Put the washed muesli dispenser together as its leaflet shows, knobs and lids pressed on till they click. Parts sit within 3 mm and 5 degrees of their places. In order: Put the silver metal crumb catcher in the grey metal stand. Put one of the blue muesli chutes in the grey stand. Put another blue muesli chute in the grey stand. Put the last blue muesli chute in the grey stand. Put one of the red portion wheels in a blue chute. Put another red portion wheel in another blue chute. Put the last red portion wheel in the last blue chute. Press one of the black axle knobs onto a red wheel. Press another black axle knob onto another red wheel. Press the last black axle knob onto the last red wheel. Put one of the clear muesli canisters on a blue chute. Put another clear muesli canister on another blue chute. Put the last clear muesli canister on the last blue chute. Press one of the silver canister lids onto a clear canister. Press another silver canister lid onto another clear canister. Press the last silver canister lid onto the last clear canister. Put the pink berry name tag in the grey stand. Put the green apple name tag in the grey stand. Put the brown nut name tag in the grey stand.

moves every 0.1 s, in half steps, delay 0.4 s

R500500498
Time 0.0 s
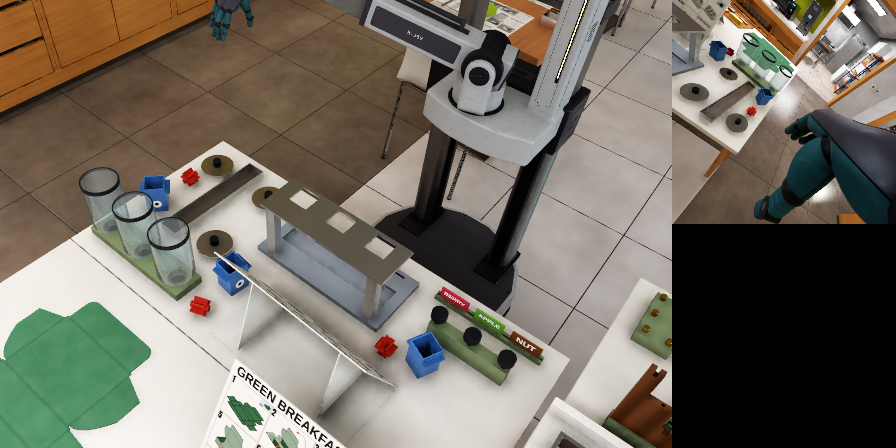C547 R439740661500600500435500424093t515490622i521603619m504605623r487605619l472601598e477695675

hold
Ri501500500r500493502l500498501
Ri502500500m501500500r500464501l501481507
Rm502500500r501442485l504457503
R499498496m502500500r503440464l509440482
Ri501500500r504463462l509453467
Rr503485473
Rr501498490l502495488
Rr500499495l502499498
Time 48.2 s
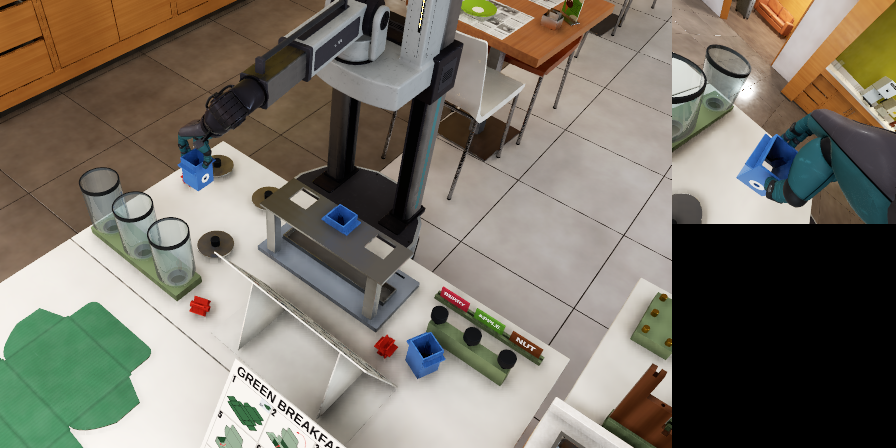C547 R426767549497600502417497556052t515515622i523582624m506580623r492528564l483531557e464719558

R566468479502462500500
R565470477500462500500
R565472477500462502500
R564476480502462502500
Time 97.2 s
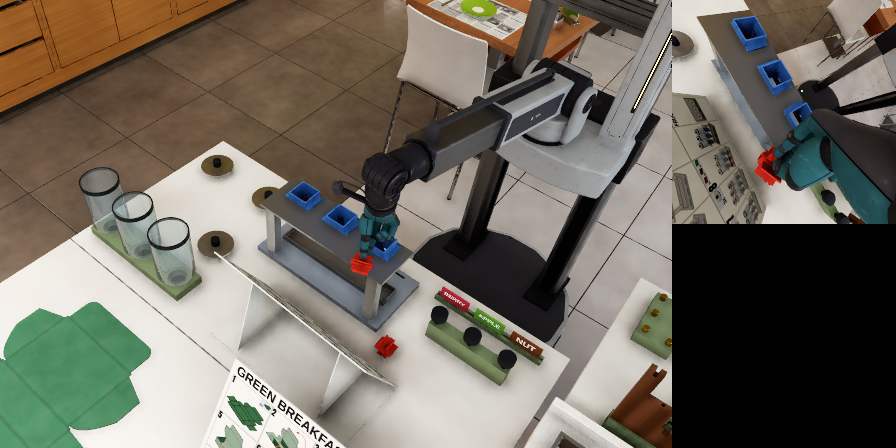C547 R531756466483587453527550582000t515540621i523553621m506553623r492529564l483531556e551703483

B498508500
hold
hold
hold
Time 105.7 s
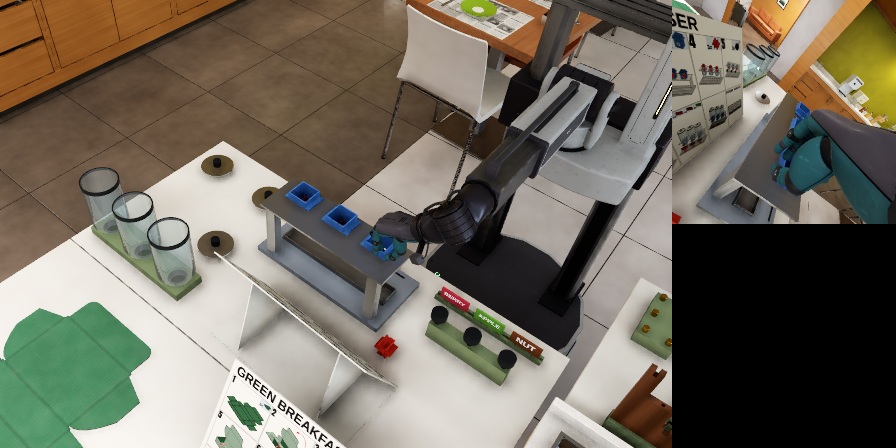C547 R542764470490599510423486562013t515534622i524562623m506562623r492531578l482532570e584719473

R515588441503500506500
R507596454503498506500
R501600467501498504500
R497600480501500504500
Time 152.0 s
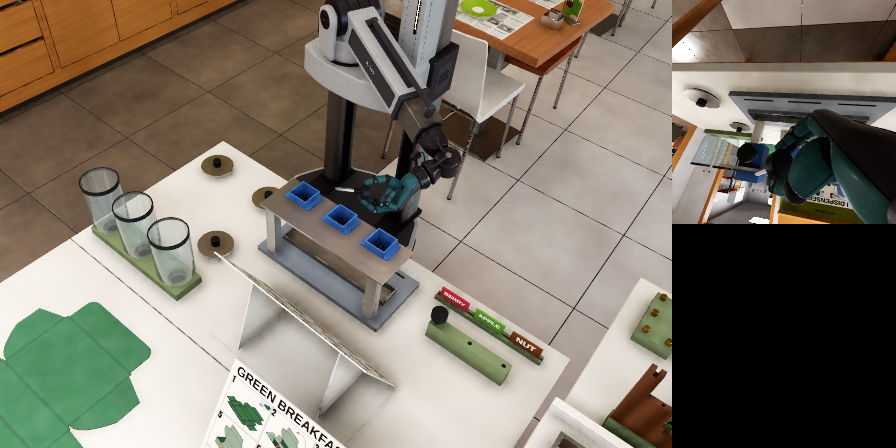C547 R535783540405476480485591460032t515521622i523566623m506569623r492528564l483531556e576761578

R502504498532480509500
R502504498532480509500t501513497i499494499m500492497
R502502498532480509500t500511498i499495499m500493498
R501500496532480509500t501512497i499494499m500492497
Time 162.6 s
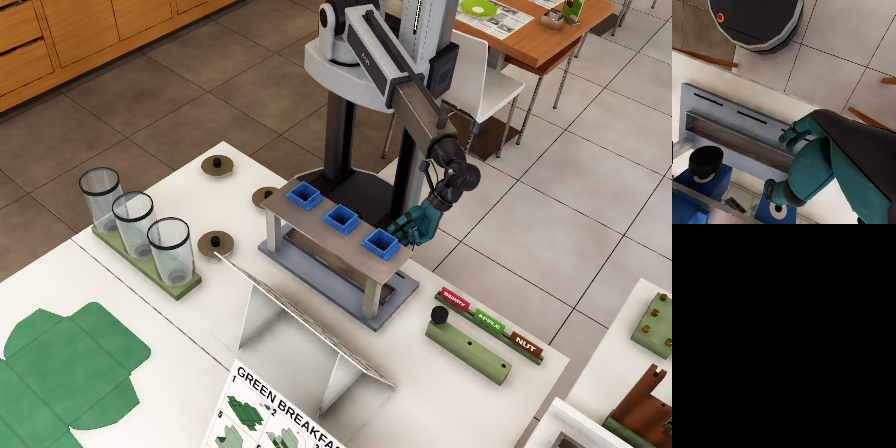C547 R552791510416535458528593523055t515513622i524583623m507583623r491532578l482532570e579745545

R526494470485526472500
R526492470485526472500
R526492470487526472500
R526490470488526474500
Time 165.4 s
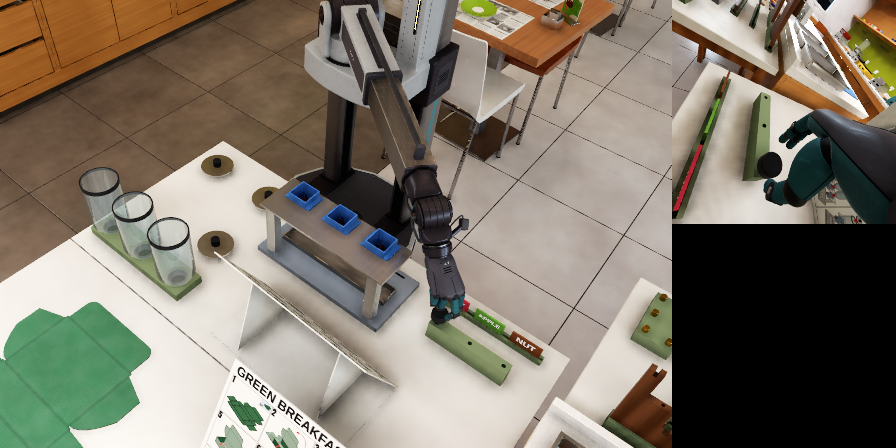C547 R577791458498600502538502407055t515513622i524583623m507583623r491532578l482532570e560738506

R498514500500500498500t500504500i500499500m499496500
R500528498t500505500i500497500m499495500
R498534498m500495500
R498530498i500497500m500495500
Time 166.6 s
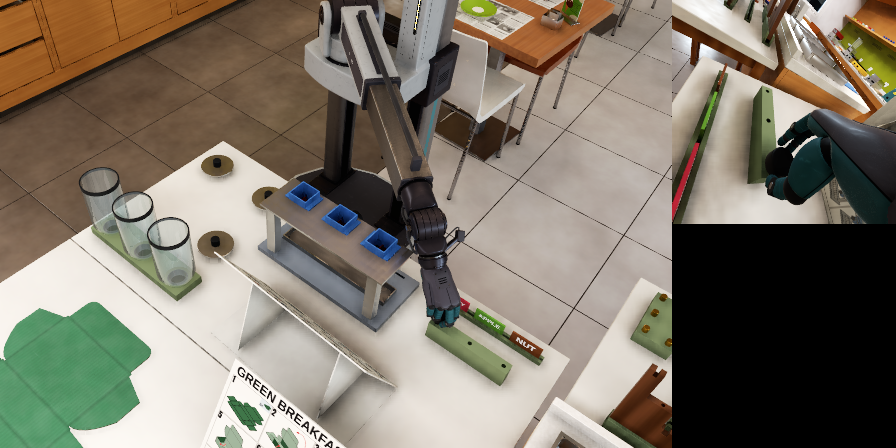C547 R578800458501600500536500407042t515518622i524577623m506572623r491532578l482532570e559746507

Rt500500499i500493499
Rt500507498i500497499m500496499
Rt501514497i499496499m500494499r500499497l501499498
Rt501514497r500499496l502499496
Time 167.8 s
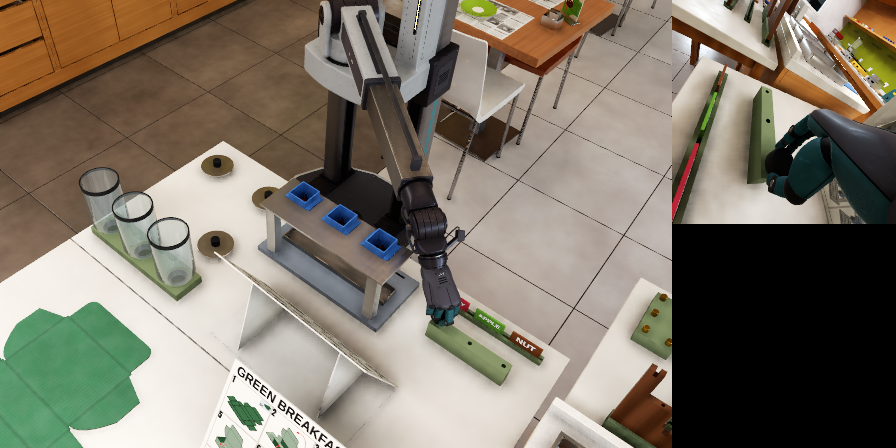C547 R578799458501600500536500407033t515520622i524567623m506569623r492530572l483531563e559746507

R501466520497488517500r500500496l500501498
R501482532496484525500
R502492540495480529500
R501498544493480532500r500500497
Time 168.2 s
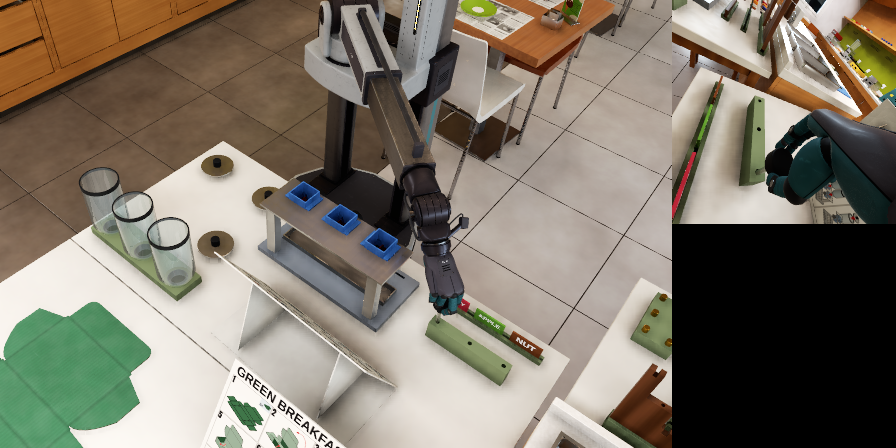C547 R577787458500600500536500407033t515520622i524567623m506568623r492529568l484530559e559737507

R502500548493480533500
R502500550495478533500
R500500549495478531500t502514497i499493498m500492497
R500502551495480533500
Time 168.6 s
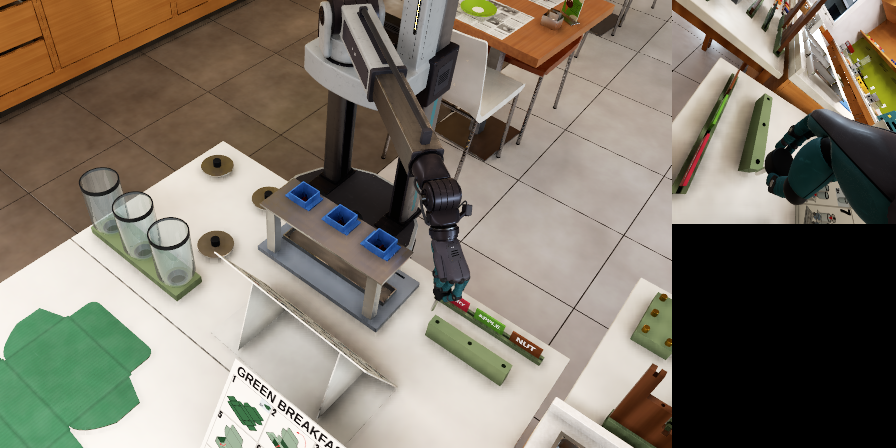C547 R577784465482598495547504412033t515520622i524567623m506568623r492529565l483531557e563732513

R500502551495480533500t501515497
R500504551495480531500t501516496i499493499m499492497
R498504551495480531500
R498504551495480531500
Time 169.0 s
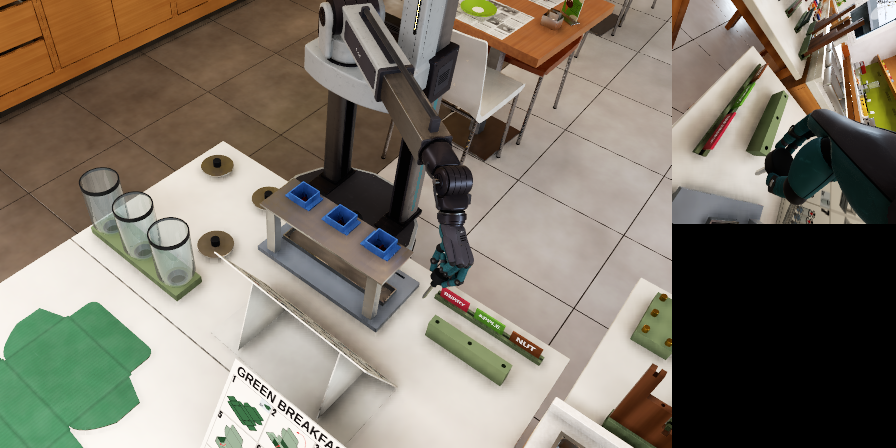C547 R577784473463592487557511419033t515520622i524567623m506568623r492529564l483531556e570732525

R498504549493478532500
R498504549493478532500
R496504549495480533500
R493504548495480533500
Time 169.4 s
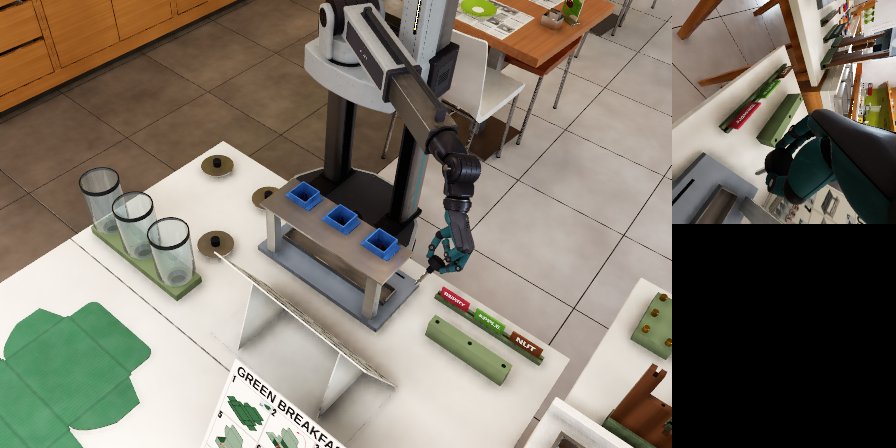C547 R577784485443578475565524428032t516520622i524567623m506568623r492529564l483531556e575734537

R491504546495480531500t500515497
R489504544495480531500
R487506545493480533500
R484506541493480532500
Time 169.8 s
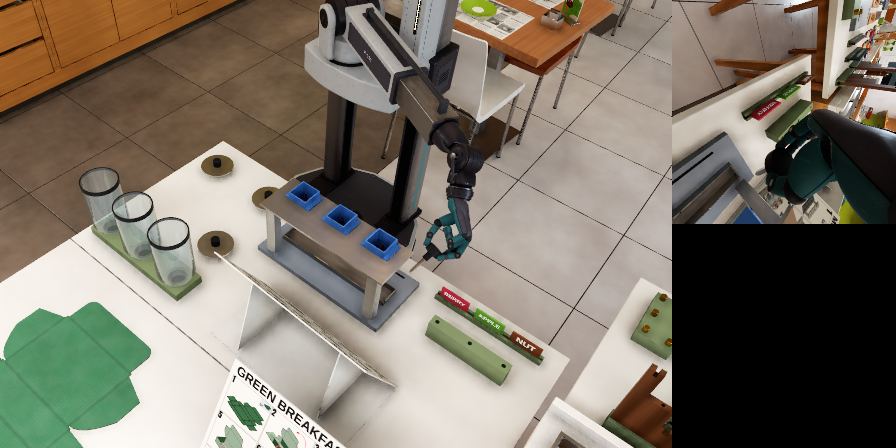C547 R576785495432562461569537437032t516521622i523567623m506568623r492529564l483531556e579738551

R482506539495480531500
R477506536495480533500
R475506534493480532500
R473506531493480532500
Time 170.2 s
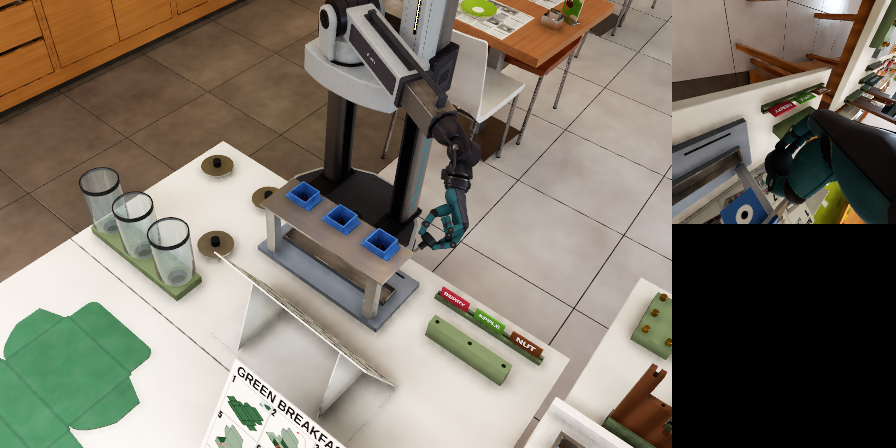C547 R574785504426543448568550446032t516520622i523567623m506568623r492529564l483531556e580743564

R470506527495480531500
R467506523495480531500
R464504516495482529500
R468504501496486523500t499515496
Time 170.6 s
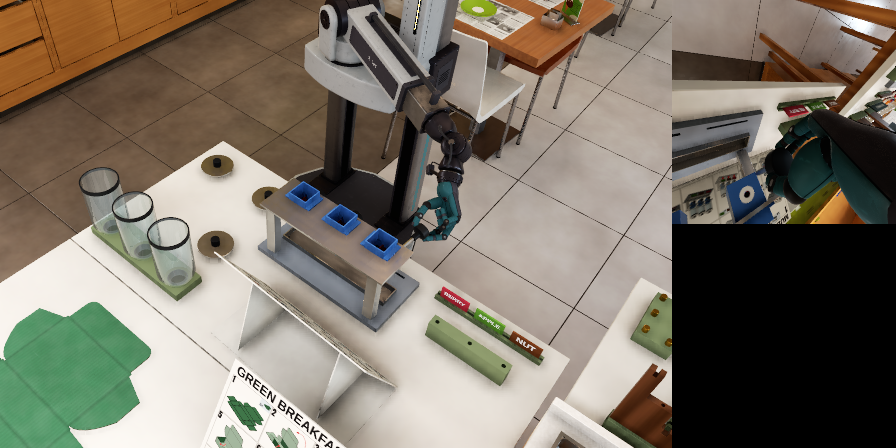C547 R570786511428523435562562453032t516520622i523567623m506568623r492529564l483531556e578749575

R472502488496490515500
R482500489
hold
R498500500500500500500
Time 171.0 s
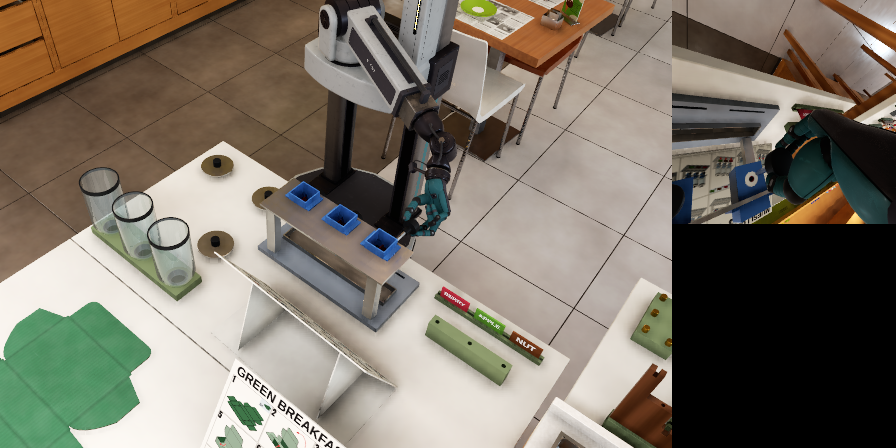C547 R563786515435504425553574458032t516520622i523567623m506568623r492529564l483531556e572754583

R498500500
hold
R495498495
R492498491
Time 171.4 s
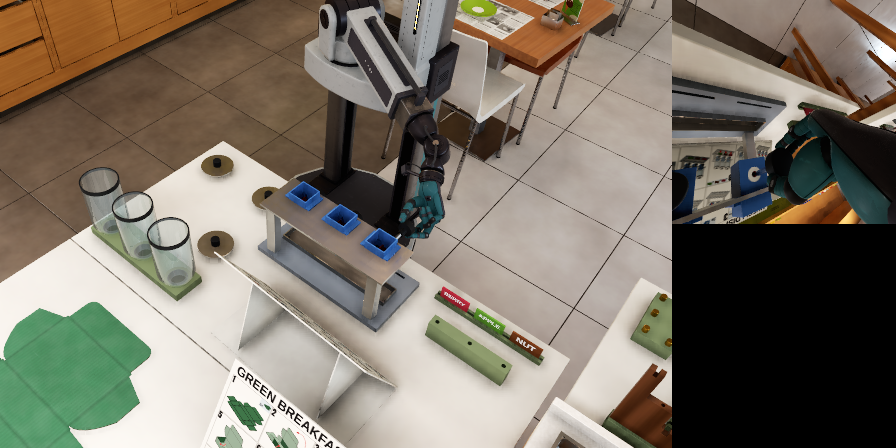C547 R561786513437501422551575459032t514521622i523567623m506568623r492529564l483531556e569756583

R490498489
R491500491
R491500491
R491500491502498502500
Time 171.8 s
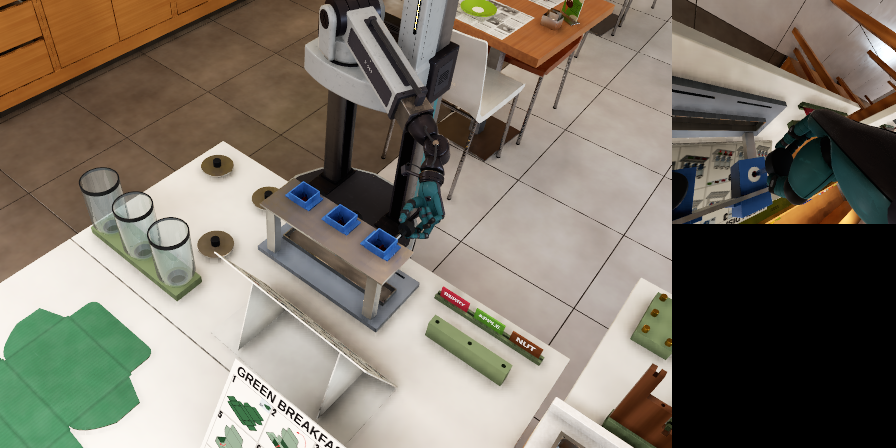C547 R561786513437501422551575459032t514521622i523567623m506568623r492529564l483531556e569756583

R490500489
R488500490500500500500t501515497m500491497
R489500492
R491500491
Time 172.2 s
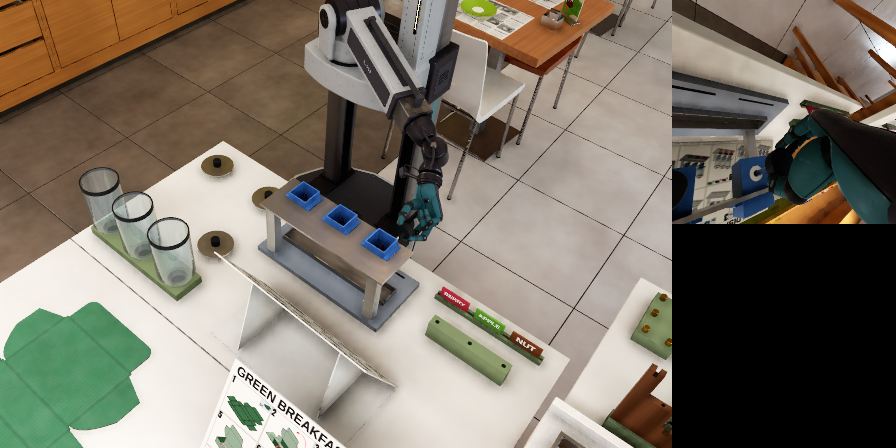C547 R559787511437501422551576459032t514521622i523567623m506568623r492529564l483531556e568756581

R491498491
R491498491
R491500491
R490500489
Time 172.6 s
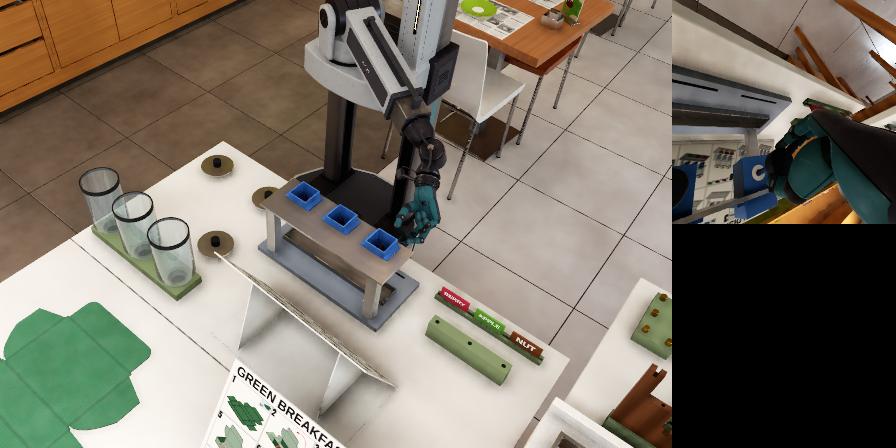C547 R557787509437501422551576460032t514520622i523567623m506568623r492529564l483531556e567756579

R490500489
R491500491
R491500491
R491498491
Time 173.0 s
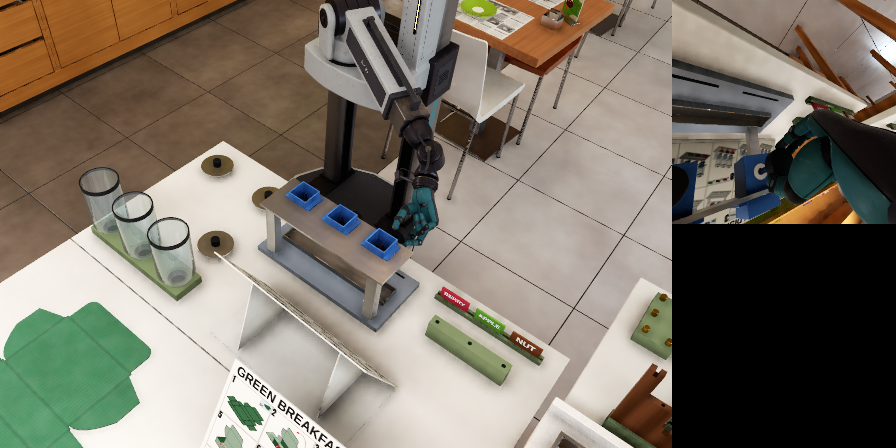C547 R556787507437501422551576460032t514520622i523567623m506568623r492529564l483531556e566756578

R488498490
R491500491495500495500
R495500495485500482500
R498498498477500471500
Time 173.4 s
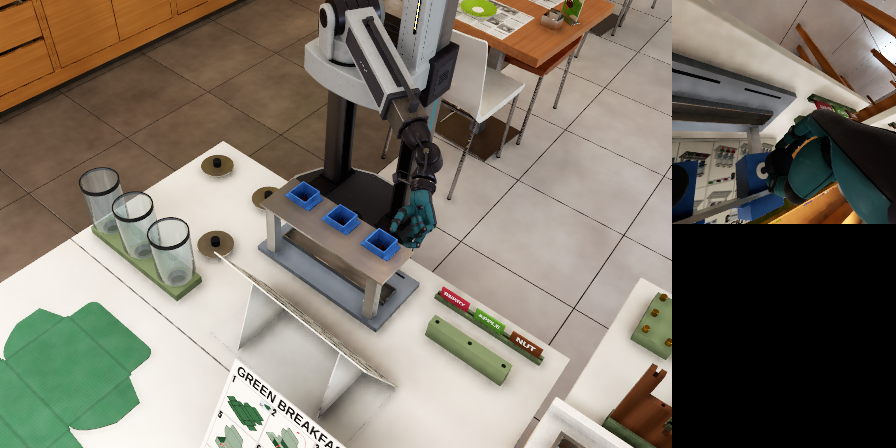C547 R554787505437501422551576460032t514520622i523567623m506568623r492529564l483531556e565756576

R498498500475500468500
R500498500475500468500
R500500500473500470500t502515497
R498498500473500470500
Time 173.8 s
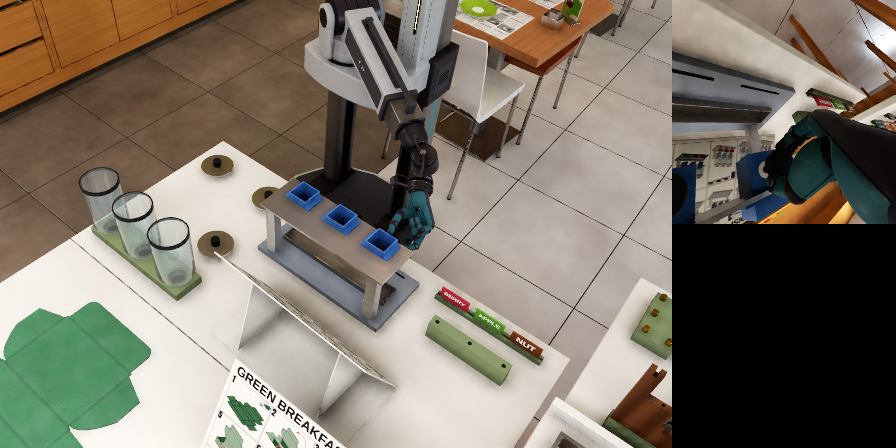C547 R553787503437501422555571456032t514520622i523567623m506568623r492529564l483531556e563757575

R498498500473500468500
R498498500482500479500
R498500500503500504500
R496500501520500523500
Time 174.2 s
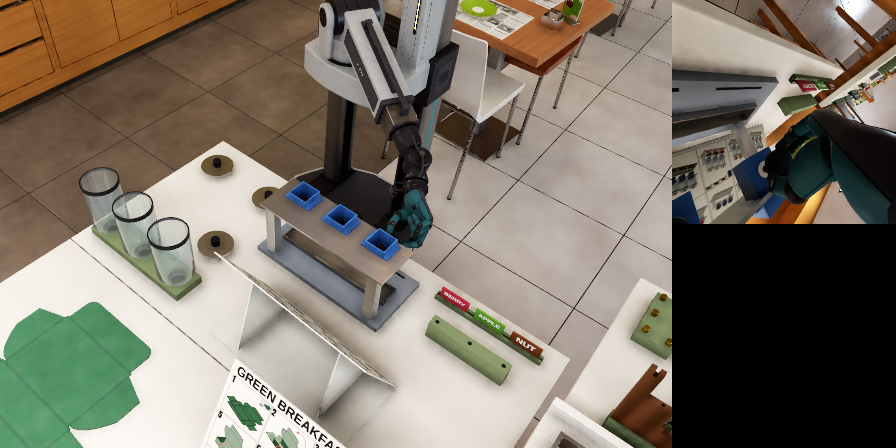C547 R554786503437501422568548445032t515520622i523567623m506568623r492529564l483531556e559761579

R496500501525500530500
R498500500527498532500
R498500500527498532500
R496500499520500521500
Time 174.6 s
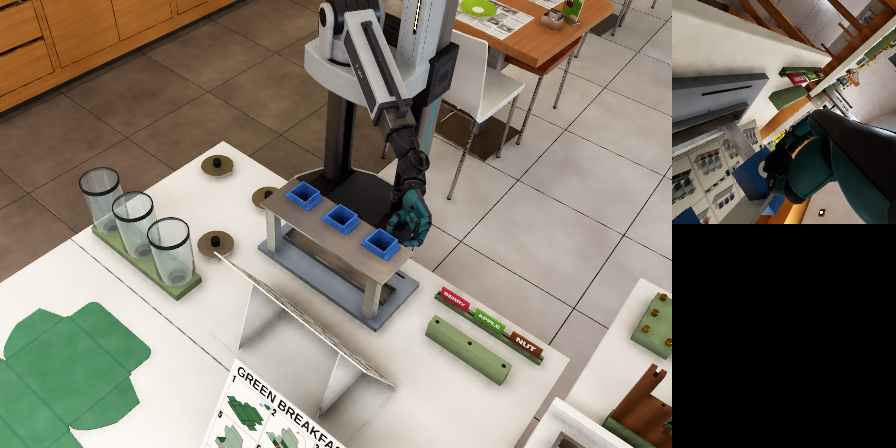C547 R554787504437500422572536441032t516520622i523567623m506568623r492529564l483531556e558765580

R495498495502500502500
R493498493490500487500
R493498493485500482500
R491500491487500484500
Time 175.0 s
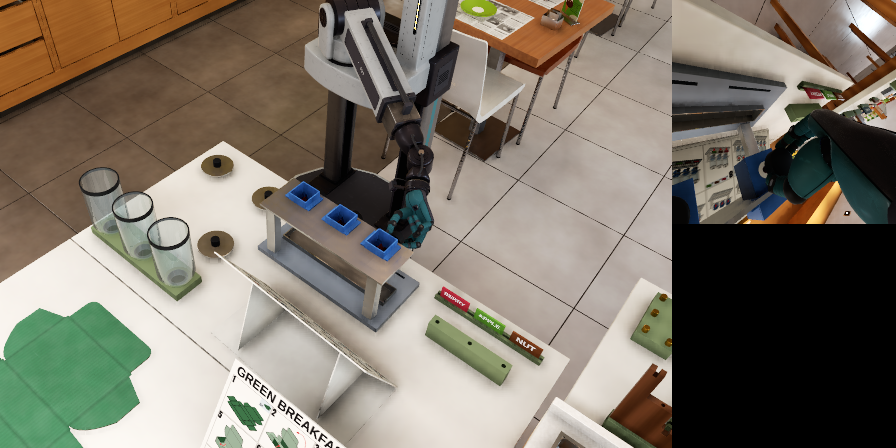C547 R554787504437501422562562451032t516520622i523567623m506568623r492529564l483531556e560759578

R491500491492500491500
R490500489
R491500491
R491500493
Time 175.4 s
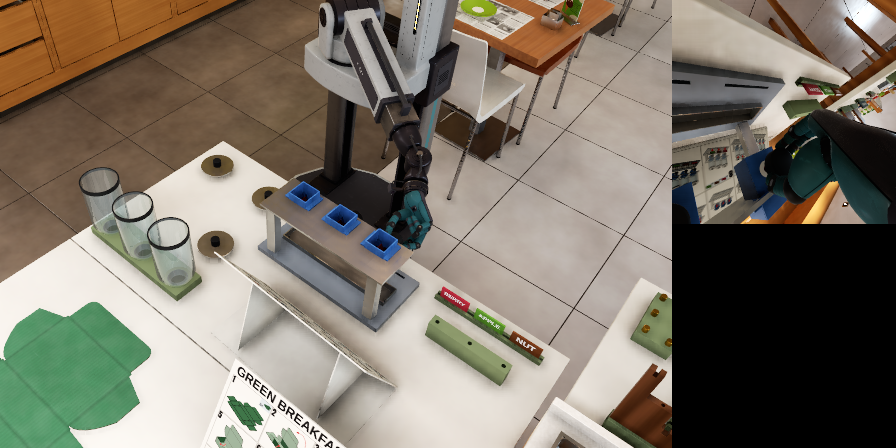C547 R553787502437501422566554447032t516520622i523567623m506568623r492529564l483531556e559760577

Rt499515497m500491496
hold
hold
R495498497t500508498i500496499m500495498r500500499
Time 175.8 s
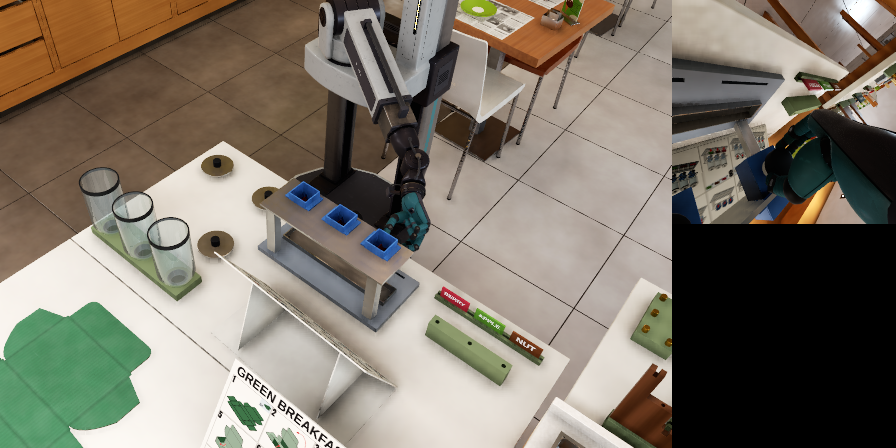C547 R552787501437501422567551446032t516520622i524567623m506568623r492529564l483531556e558761576

R496498499t500501500i500499500m500499500r500500499
Rt500499500i500501500m500501500r499500500
Rr499500500
Rt500499500i500501500m500501500r500500499
Rt500499500r500500499
R498500502t500495500i499504500m500504500
R503500504t500493500i499512499m500511500r500501506l500500506
R508500511t500493500i500512500m500511500r500501507l500500509
